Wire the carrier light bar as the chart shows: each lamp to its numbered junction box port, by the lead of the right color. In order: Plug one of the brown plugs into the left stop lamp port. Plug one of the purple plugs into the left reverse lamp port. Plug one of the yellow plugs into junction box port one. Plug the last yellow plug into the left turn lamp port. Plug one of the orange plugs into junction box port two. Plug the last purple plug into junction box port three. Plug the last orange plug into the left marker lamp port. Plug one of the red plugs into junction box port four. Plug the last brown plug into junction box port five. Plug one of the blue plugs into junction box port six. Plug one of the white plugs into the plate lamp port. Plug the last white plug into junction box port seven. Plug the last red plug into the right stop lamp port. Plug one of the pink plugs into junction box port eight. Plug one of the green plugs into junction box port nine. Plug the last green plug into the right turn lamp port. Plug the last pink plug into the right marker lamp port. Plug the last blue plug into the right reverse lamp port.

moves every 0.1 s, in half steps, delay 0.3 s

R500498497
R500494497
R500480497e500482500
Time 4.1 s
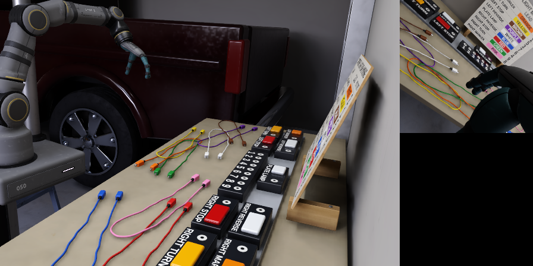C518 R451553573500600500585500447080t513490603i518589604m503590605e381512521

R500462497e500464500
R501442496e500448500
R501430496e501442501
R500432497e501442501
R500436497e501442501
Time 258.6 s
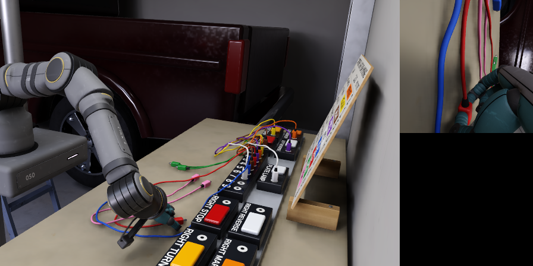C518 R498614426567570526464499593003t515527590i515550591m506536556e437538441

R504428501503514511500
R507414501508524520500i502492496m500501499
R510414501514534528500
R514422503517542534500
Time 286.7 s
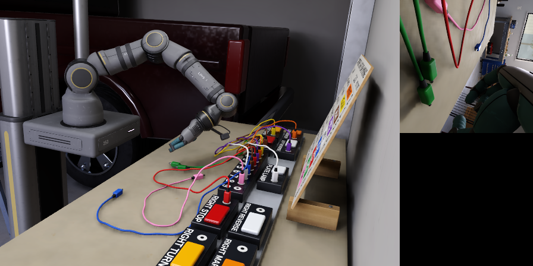C518 R489602509434569530458500409011t515523591i514557591m506537562e470527554

hold
hold
R500512497500494500500
R499524496501488501500
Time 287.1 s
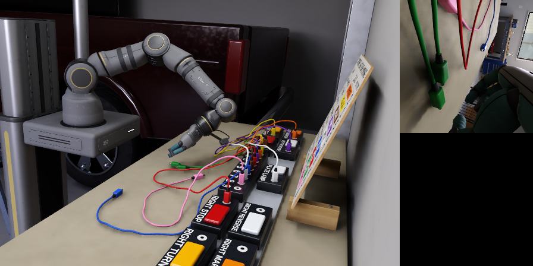C518 R489605509435569530458500409011t515523591i514557591m506537562e471529553

R497536497501486501500
R497540497501488501500
R497540497
R500534497
R503524497
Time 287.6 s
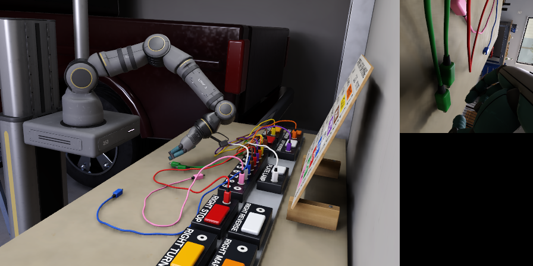C518 R488608509433569528462500408011t515523591i514557591m506537562e471531554

R507512496
R511506494
R513502493
hold
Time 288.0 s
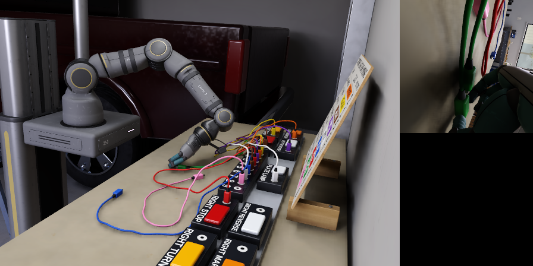C518 R488614509432569526465500406011t515523591i514557591m506537562e472534554

R507500496
Rt501499500
hold
hold
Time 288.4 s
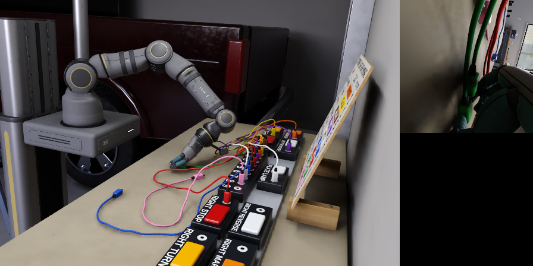C518 R490614508432569526465500406011t514523591i514557591m506537562e473536553

hold
Rt501502500i500497500
Rt501505500i501495500
hold
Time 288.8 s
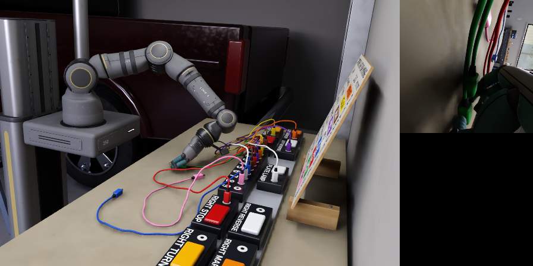C518 R490614508432569526465500406012t514522590i514556591m506537562e473536553

Ri501495500
Ri500495500
Ri500495500
R500502500t500500499i500497499
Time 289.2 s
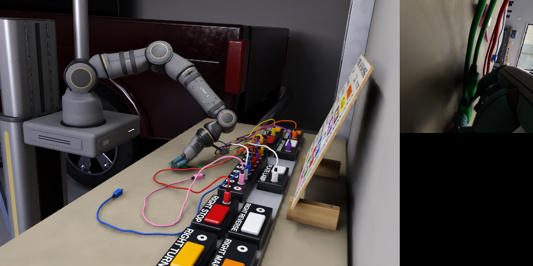C518 R490614508432569526465500406006t514526590i515553592m506537562e473536553

Rt501508496i502491495m500500498
Rt502515491i503486490m500500497
Rt502516491i503485490
Rt502518490i503483489m500500497
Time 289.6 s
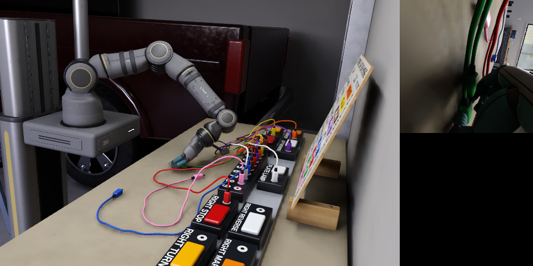C518 R490614508432569526465500406004t514526590i515550592m506537562e473536553

Rm500500497
hold
Rm500500497
hold
hold
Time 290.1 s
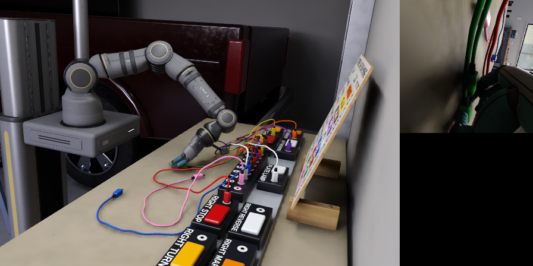C518 R490614508432569526465500406003t514528590i516550591m506537557e473536553

R500480500m500500498
R500456500
R501416499t503516491i503484489m500501498
R501386496499498499500t502511495i502487493
R504366490489494494500t501507497i501491496m500501498
R509360483479488487500t501510495i502489494
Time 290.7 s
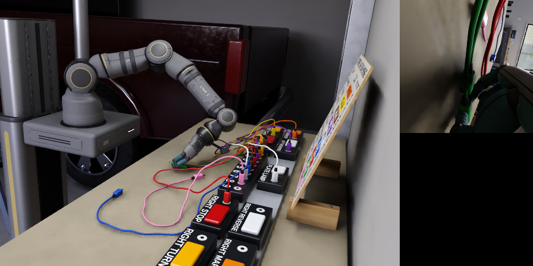C518 R491612508432569526465500406003t514528590i516550592m506537554e472534553

R519368470468480476500t501512494i502488493
R530382456458472466500t501514492i503487491m500500501
R541400439451464450500t502516492i503485490m500500501
R551416424449460438500t503517490i499484488e436442544
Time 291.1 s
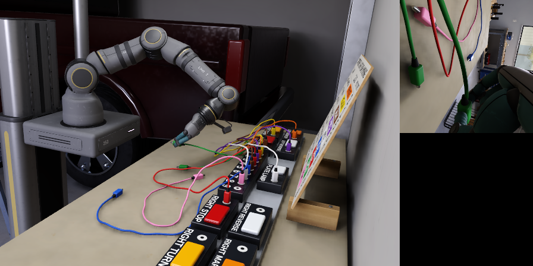C518 R491594507434572521467497406004t515527590i515549592m506538552e467523555

R560434413454456425500t503518490i502483488
R565452404462454416500
R568472398475454412500
R571492396488454408500
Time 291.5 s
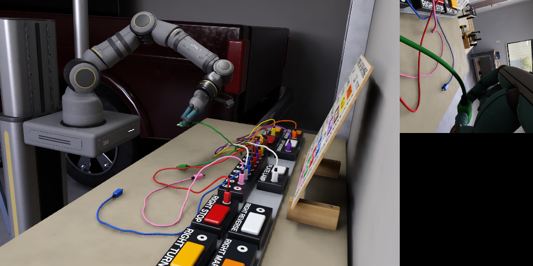C518 R497577498451587492480480404004t514527591i515549592m506538553e458512561

R570512397502454408500
R567526400513456411500
R560538407522458419500
R553548417527462428500
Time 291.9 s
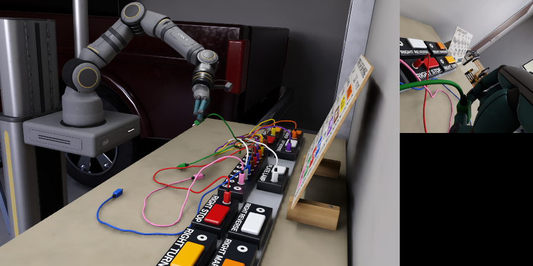C518 R509572482497595469491469405004t515527591i515549592m506538553e451506564

R543554429530466439500
R536560439531472449500
R531570449531474458500e523520376
R527582456531478463500e527536383
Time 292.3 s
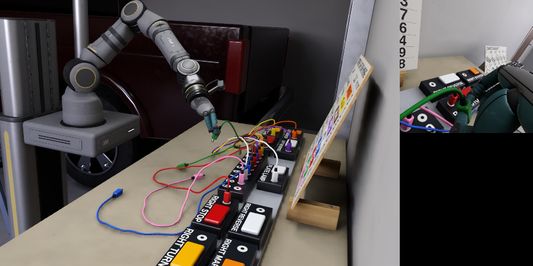C518 R520577468543588482502479402004t514527591i515549592m506538553e454505555

R520586466527482473500e530548405
R513580476520488483500
R506558486t503520488i504482487
hold
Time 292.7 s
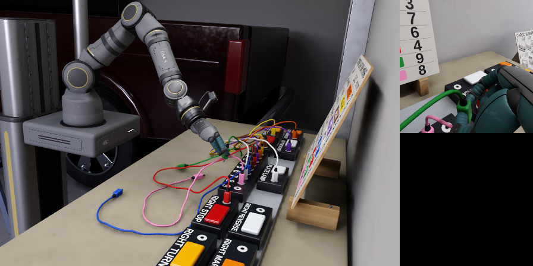C518 R527587460565576502512493401003t514527591i515549592m506538553e458508537

R500514497503498497500t502516492i503485491
Rt502511495i502488494m500500499
R500502497501500499500t502510496i502490495
Rt502510495
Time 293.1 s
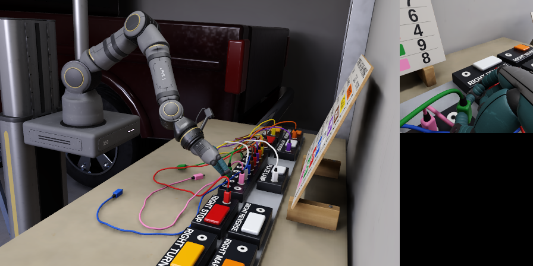C518 R528597457570571512517500402003t514527591i515549592m506538553e461514529

Ri500490494
hold
hold
hold
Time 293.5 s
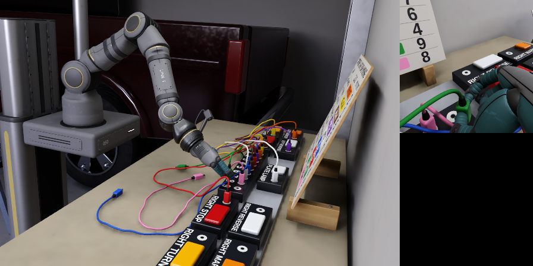C518 R528597457570570513518500402003t514527591i517549592m506538552e461514528

R517500494499500496500
R533502490497500492500
R540508489496500487500
R533516490496500484500
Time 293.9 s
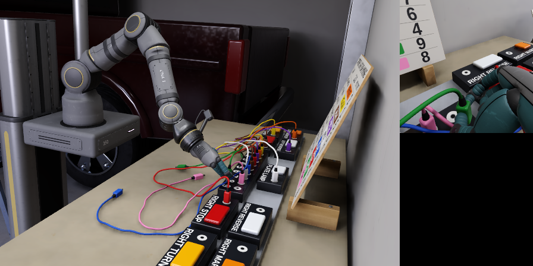C518 R529597457570570513518500402004t514527591i515549592m506538552e462514528

R520516494
R511512497
R504510499
R501510496
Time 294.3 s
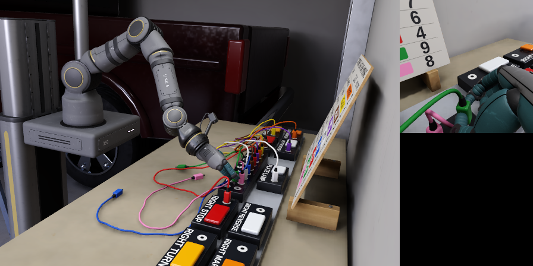C518 R533598456574566512518498402004t514527591i515549592m506538552e464518527

R500510497
R500510497
Rt501512495i502489494m500500501
R500506497t501514493i502487492
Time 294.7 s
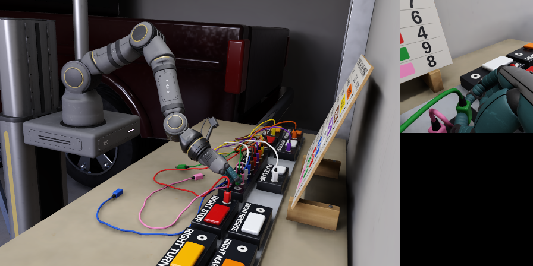C518 R535600455576564511518496402004t514527591i515549592m506538552e466521527

R500506497t502516492i503486491
R500506497t502517491i503484490
R500508497t502519489i502483488
R501510499t502521488i504481487
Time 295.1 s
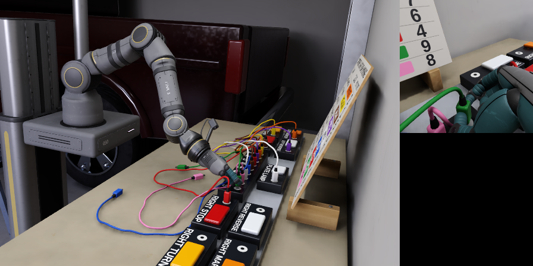C518 R535601455576564511518496402004t515527591i516548592m506538552e466522527

R500512500
R501514499
R500516500
R500520500
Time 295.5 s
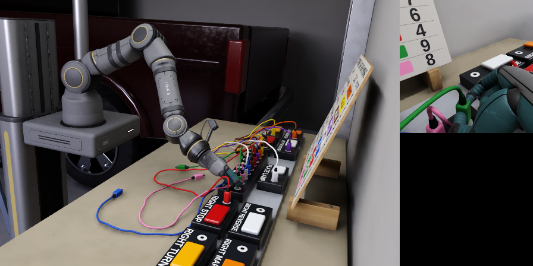C518 R535601455576564511517496402004t515526591i516548592m506538553e466522527

R500522500
R500524500
R500526500
R501526499
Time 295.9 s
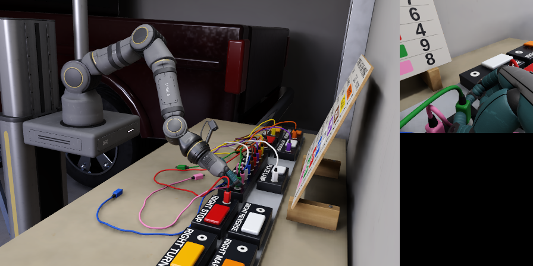C518 R535602455576564511517496402004t516526591i515548592m506538553e467523527

R500524500
R500526500
hold
hold
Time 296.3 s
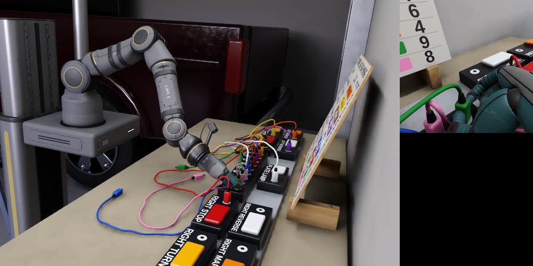C518 R535603455576564511518496402004t517527591i515548592m506538553e467524527

hold
hold
hold
R500510500t500519490i504484489m500500501e504506504
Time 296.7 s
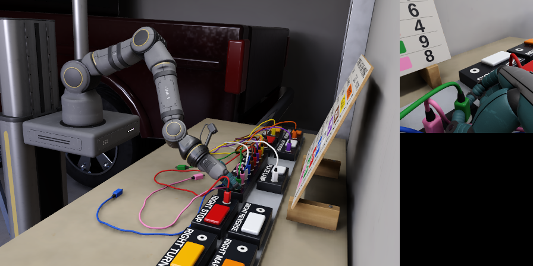C518 R535604455577563511518495402004t518527591i515548592m506538553e467525526

R500500500t498510495i502493494m500499504
R500496500t496500500i500504498m500500506
Rt496495501i499508499m500499508
R500494497t495494501i498508500m500499506
R497494497
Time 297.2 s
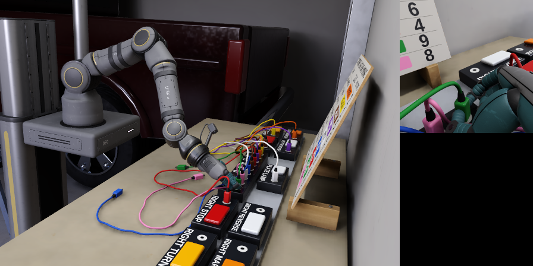C518 R535604455576564511518496402003t518527590i516549592m506537555e468525527

R483488497t497497500
R463480494t498498499i500500501
R432460488t498499499i500499500
R408438484e456434498
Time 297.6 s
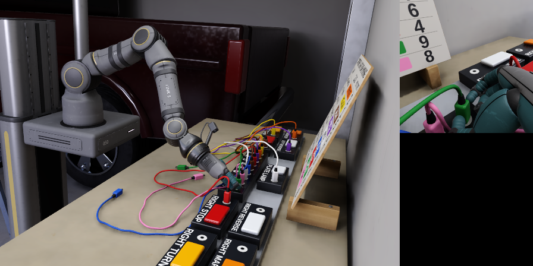C518 R535603455576564511517496402012t514522591i514557591m506536562e467524527

R402412484t501501500e439416501
R408392487499500501500t502502500e424408508
R428376495493504507500e412402525
R446372508484508515500e409408548
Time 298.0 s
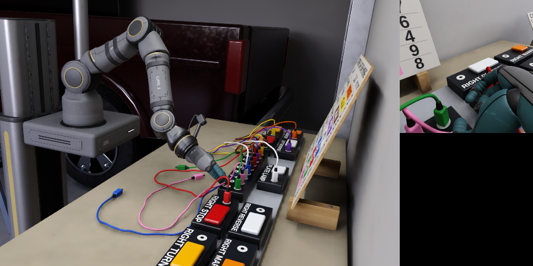C518 R525596453576564511517496402013t512521590i514556591m506536562e463518527

R463404525472518528500e433432580
R473446544462526544500e477474619
R478486564459532561500e519522664
R481502581459536575500
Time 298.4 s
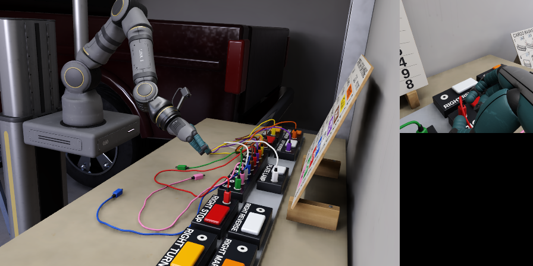C518 R513578453573568506515492401011t514522590i514556591m506536562e451503530

R483504593461538583500
R481504603467540589500
R481508609478540595500
R478516609491542599500
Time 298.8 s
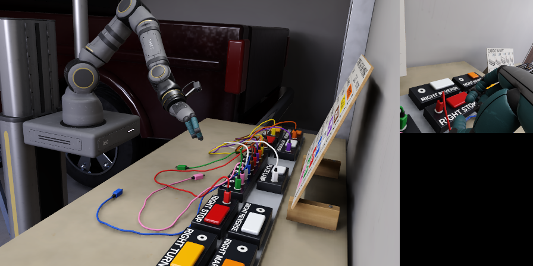C518 R509576461547586480505475403011t514522590i514556591m506536562e451502551

R478524609508542599500
R478530606521542598500
R480532599532540589500
R481534589541536578500
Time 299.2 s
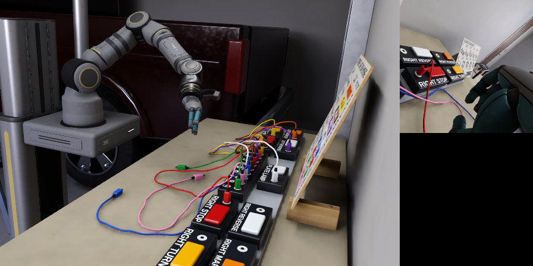C518 R504578476495594466500466406011t514522590i514556591m506536562e454513571

R483536573544532564500
R486540559544530553500
R488560548539524540500
R491588537532520530500
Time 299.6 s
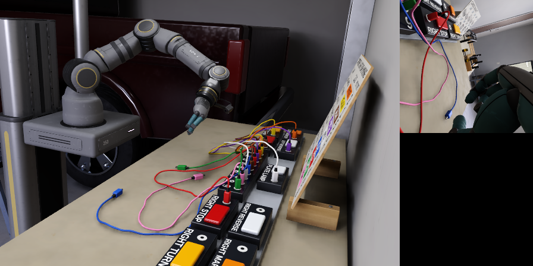C518 R500583492449585486493480402011t514522590i514556591m506536562e461519567

R494604525523512520500
R496606513
R497582506
R499550501503502500500
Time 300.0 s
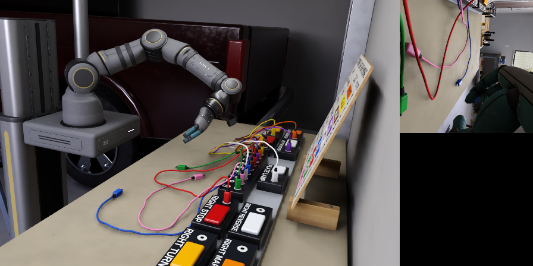C518 R498592500431572509483497402011t514522590i514556591m506536562e468527559

hold
hold
R499502499
hold
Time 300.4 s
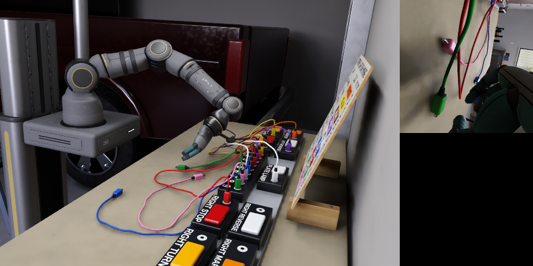C518 R497604502429569513481500402011t514522590i514556591m506536562e472535556

hold
hold
R496500496497510492500
R492502491494520483500
R489508491493530476500
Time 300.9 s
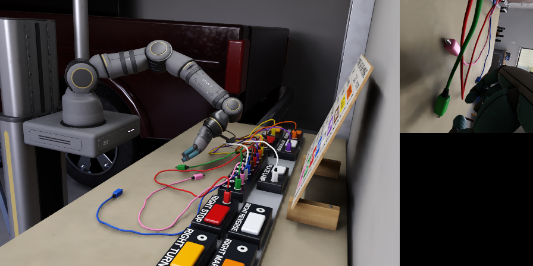C518 R497605502429570514481500402011t514522590i514556591m506536562e472535556

R492514491492532475500
R492522494492534475500
R496528496492532475500
R496534496494524480500
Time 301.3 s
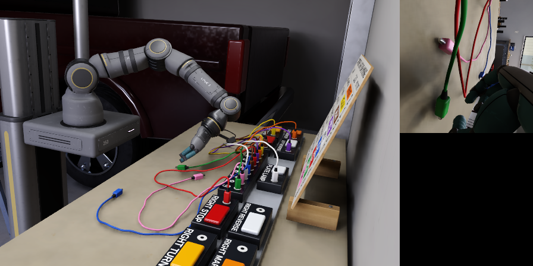C518 R496606501437576519471499404011t514522590i514556591m506536562e472534555

R497536497
R499528499
hold
hold
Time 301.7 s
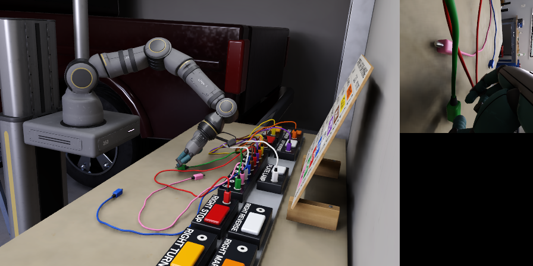C518 R496611501450583524456500410011t514522590i514556591m506536562e472533554

hold
hold
Rt500502500i500498500
Rt500504500i500495500
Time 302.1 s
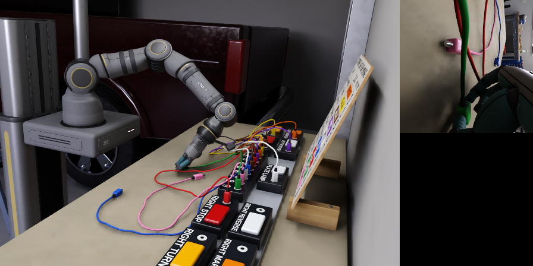C518 R496614501452584525455500411011t514522590i514556591m506536562e472535554

hold
Rt500503500i500495500
Rt500502500i500495500
Rt500502500i500495500
Rt500501499i500497499
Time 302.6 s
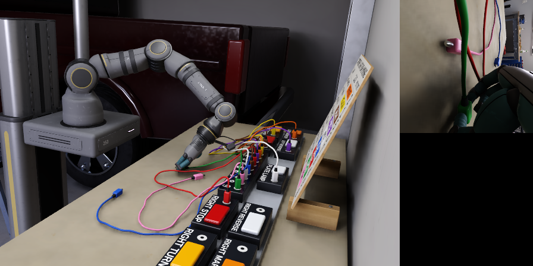C518 R496614501452584525455500411006t514526590i515552591m506536562e472535554

Rt501509495i502491494m500500498
Rt502515491i503486489m500500497
Rt502517491i503485489
Rt502519490i503483488m500500497
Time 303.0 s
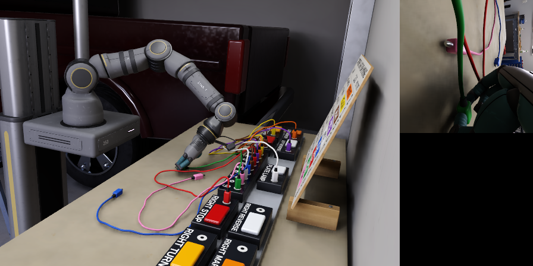C518 R496614501452584525455500411004t514526590i515549592m506536562e472535554

Rm500500497
hold
Ri503482488m500500497
hold
